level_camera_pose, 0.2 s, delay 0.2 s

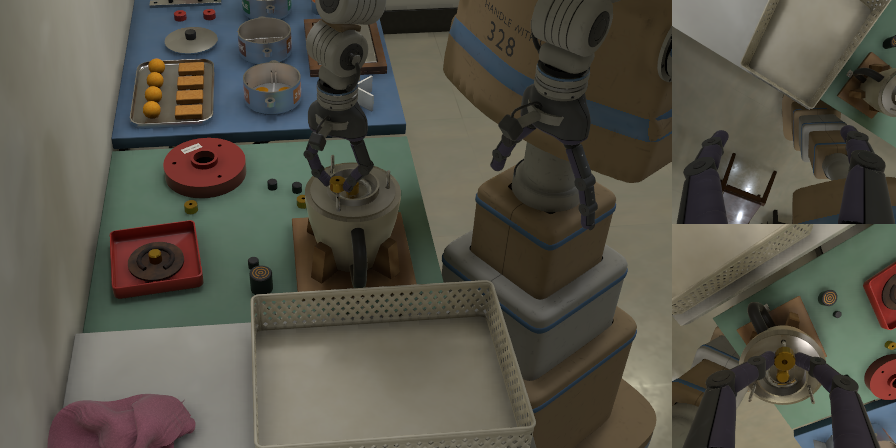R 2 890 1145, 0 100 0, -91 0 42, 19, tips 0 -17 146, 0 18 146. L 256 722 912, 0 100 0, -63 0 78, 126, tips 0 75 146, 0 -74 147. Base. Camera 1103, 0 65 76, 100 0 0
R500722536500600500409500542019t500500500i500500500 L564680478500600500437500578126t500500500i500500500 B500500500

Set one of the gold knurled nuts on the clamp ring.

R501725536500600500409500542004t500514495i500481492
